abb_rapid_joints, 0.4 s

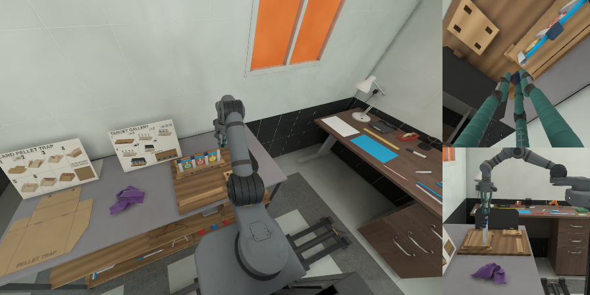R joints 5 7 58 67 -17 63 -26, 682 -107 183, 1 0 -100, 4 100 0, 25. Torso joints 885. Base. Camera 15 141 919, 64 -23 -73, -34 -94 0
MoveAbsJ [4.5,6.9,58.1,67.4,-17.0,63.3,-26.3], vmax, fine, tool0;
g_MoveTo 25.4;
Set_torso [885.4];
Set_base [0.0,0.0,0.0];

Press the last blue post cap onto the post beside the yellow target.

MoveAbsJ [0.2,8.5,56.2,73.3,-16.0,59.2,-25.3], vmax, fine, tool0;
g_MoveTo 0.0;
